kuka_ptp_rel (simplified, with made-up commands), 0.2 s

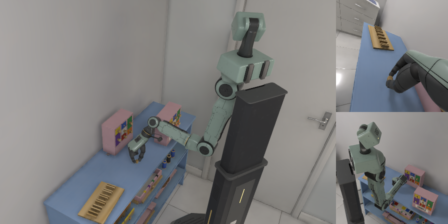R joints -33 1 99 33 -81 -54, 371 342 64, -7 2 -100, 1 100 2, 5, tips 20 39 149, 21 71 150, 9 54 76, -14 52 68. Torso joints 756. Base. Camera -850 931 1375, 69 -44 -57, -49 -87 8

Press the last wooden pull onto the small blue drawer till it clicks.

PTP_REL {A1 -0.30, A2 -0.57, A3 2.98, A4 -2.16, A5 0.59, A6 -5.51}
GRIP(0.0)
SET_thumb({thumb_x -0.2, thumb_y 1.3, thumb_z -1.0})
SET_index({index_x 1.0, index_y -0.9, index_z -1.1})
